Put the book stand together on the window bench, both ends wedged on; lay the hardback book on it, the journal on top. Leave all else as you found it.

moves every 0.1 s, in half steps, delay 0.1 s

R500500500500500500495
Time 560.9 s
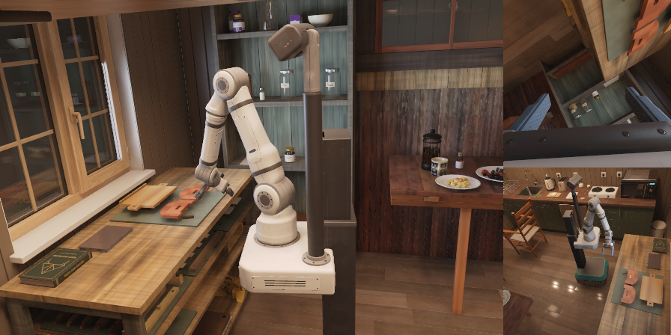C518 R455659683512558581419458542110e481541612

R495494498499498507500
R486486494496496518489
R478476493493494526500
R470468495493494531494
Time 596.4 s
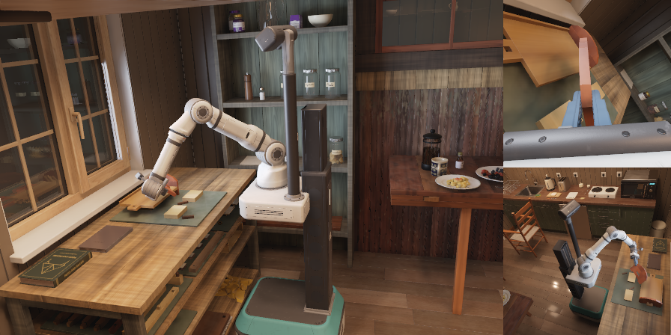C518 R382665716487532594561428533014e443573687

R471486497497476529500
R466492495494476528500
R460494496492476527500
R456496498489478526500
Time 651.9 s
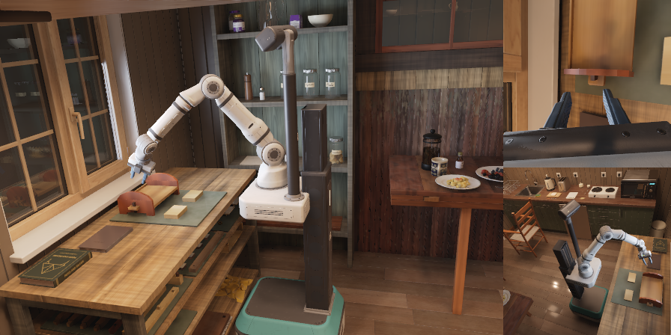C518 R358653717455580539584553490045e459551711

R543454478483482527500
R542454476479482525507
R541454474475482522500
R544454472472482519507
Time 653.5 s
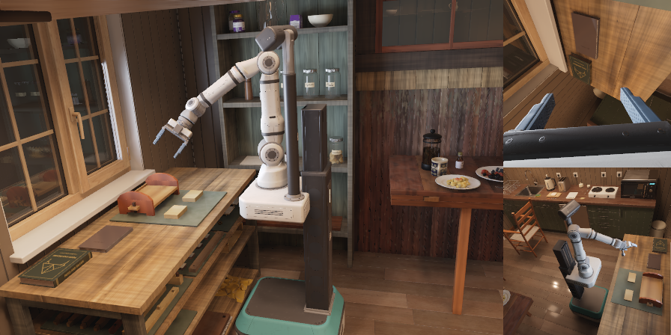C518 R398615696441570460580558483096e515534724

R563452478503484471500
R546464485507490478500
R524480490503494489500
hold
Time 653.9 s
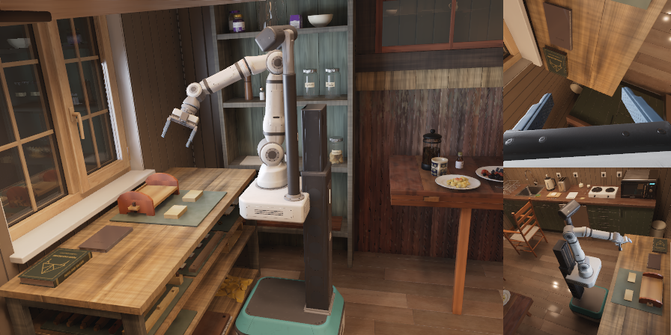C518 R411606692458580457590543493100e525534725

R497498499499498498500
R498500501
R500500500500500500500
hold
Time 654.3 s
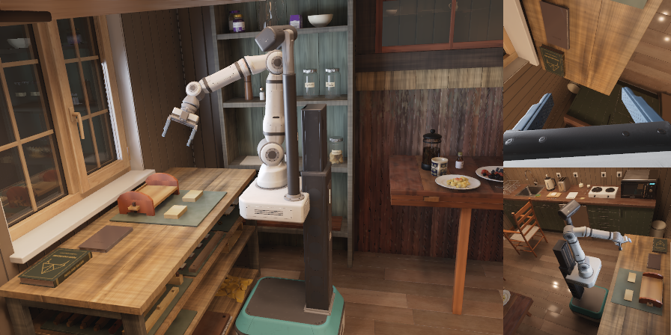C518 R411606692459580456590542494100e525534725

hold
hold
B499500504
B497500511
B494500521
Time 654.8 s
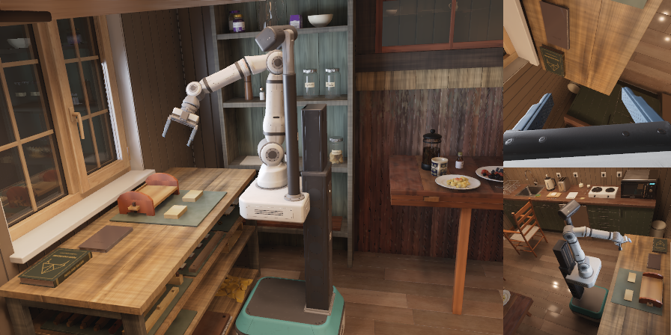C518 R412606691460580456590542494100e525534724

B492500532
R501500497 B490500543
B488500553
B486499563
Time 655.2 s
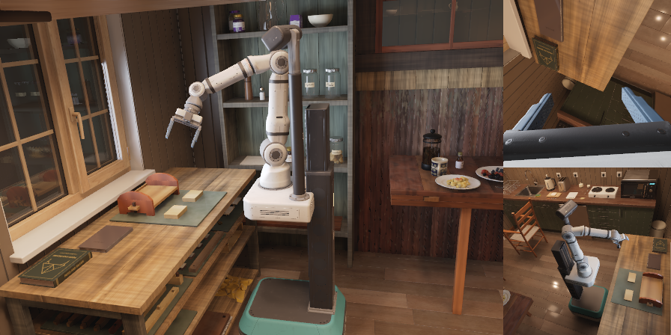C518 R418606682463580453591542501100e529534723

B484499573
R502500499 B482499582
R501500497 B480498590
B479498597
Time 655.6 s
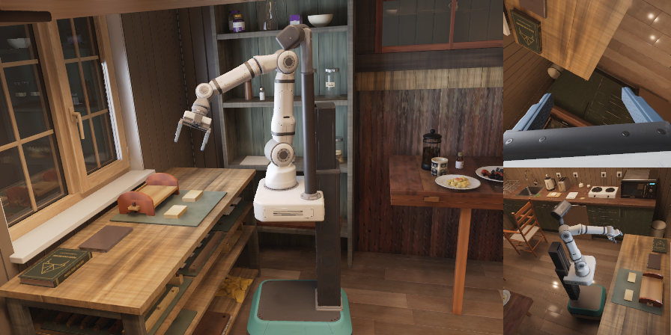C518 R431606666470580448590542513100e534534722

B479499602
B477497608
B476496614
B477498617
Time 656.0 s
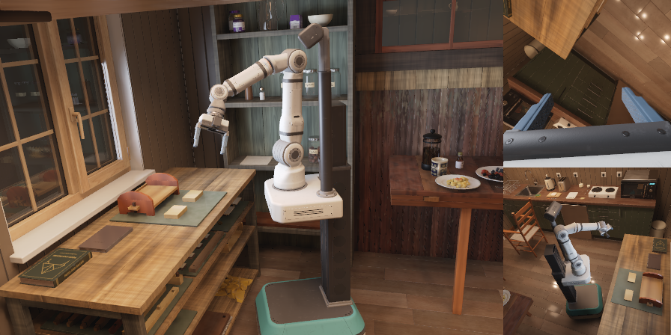C518 R459605643483580442584543534100e546534722

B477496620
B473491614
B474495606
B476498601
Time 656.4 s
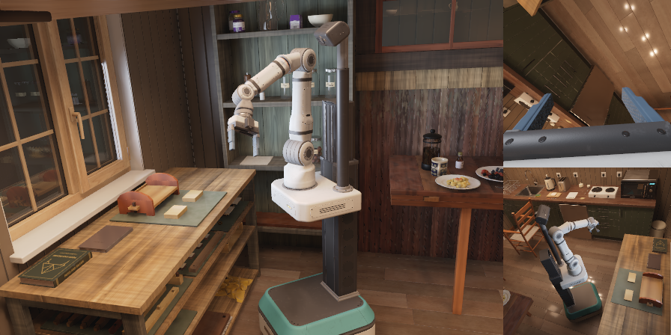C518 R495604623500579439570543556100e555534723

B473493596
B474494589
B477499581
B477495580
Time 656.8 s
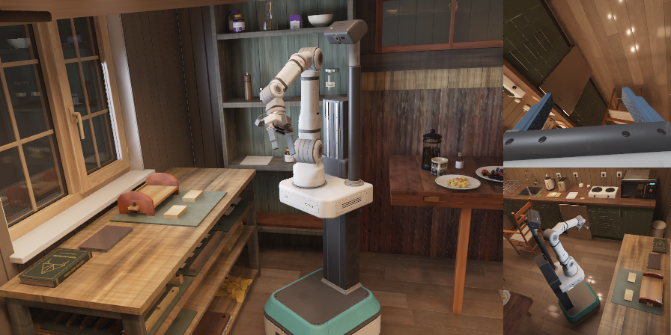C518 R527605615514580441556543571100e562534726

B478493571
R496492513 B483498563
B484496562
R498500501 B485493553
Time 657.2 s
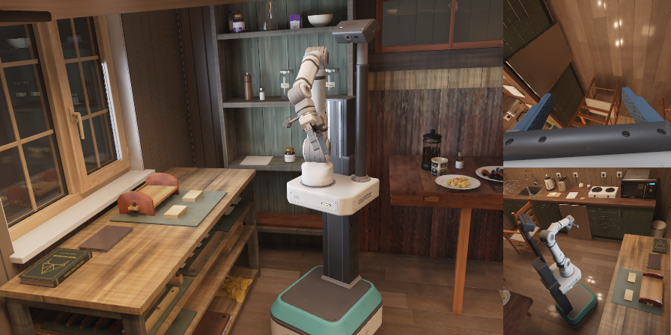C518 R558606612525580446540542582100e569534731

B489495547
B491495544
B492493534
B496493528
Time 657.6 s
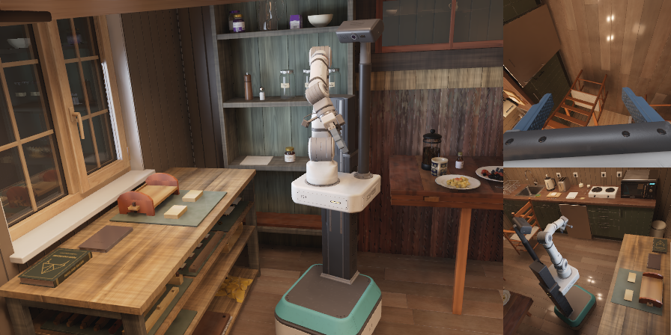C518 R576606617532580449530542586100e573534735

R498502496 B498493522
B499492514
B503492508
R498498501 B510493505
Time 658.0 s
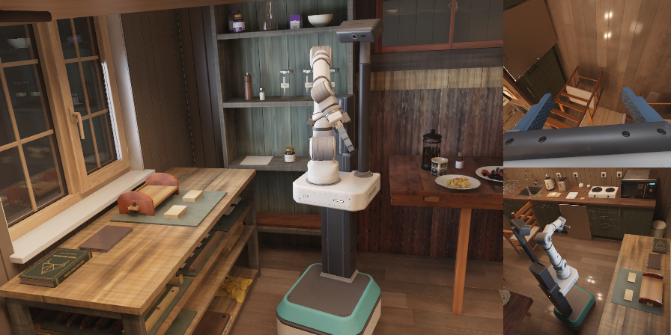C518 R582605619534580450526543587100e575534737

B517493504
B525493505
B532493507
B539494512
